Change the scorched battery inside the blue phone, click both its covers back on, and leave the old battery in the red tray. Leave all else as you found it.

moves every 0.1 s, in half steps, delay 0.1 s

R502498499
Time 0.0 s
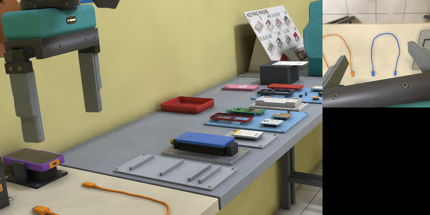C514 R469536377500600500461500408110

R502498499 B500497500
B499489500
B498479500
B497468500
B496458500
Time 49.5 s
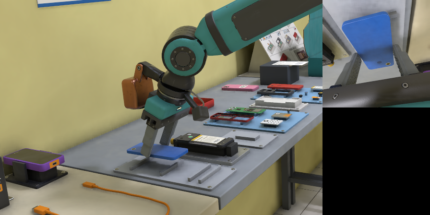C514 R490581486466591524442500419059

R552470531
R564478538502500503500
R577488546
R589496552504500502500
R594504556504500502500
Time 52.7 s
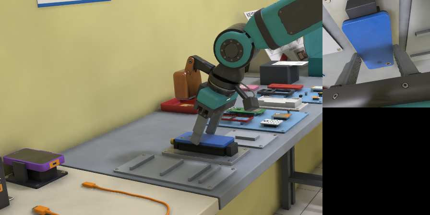C514 R516584502465590525442500419059

hold
R502510499
R502502499499500498513
R502500499
hold
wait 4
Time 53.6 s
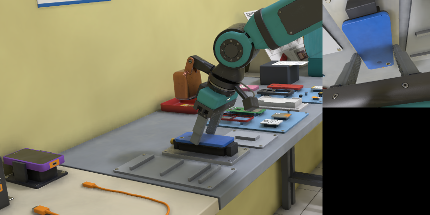C514 R516584502465590525442500419072

hold
R503494498
R503482498
R503466498500500500538
R508450494
R515436490
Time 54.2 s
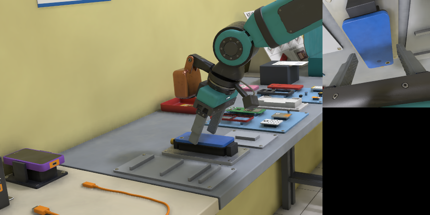C514 R517581502466591525442500419084

R524424483
R534414478
R542408472
R544406469
R539418472
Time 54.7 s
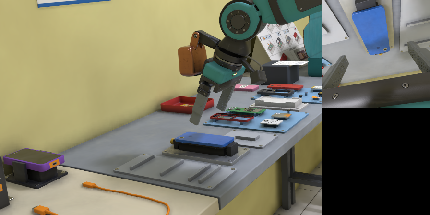C514 R522566498465591525442500419110

R531438478
R520460486
hold
hold
hold
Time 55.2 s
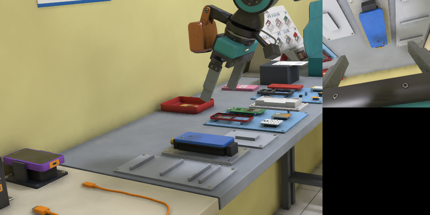C514 R527557495465591525442500419110

hold
hold
hold
hold
hold
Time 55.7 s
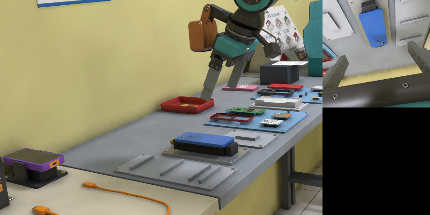C514 R527556495466591525442500419110

hold
hold
hold
hold
hold
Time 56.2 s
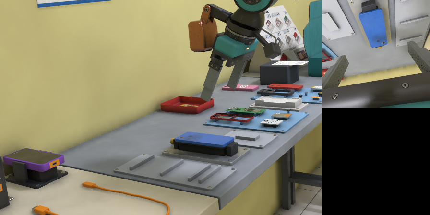C514 R527556495466591525442500419110

done
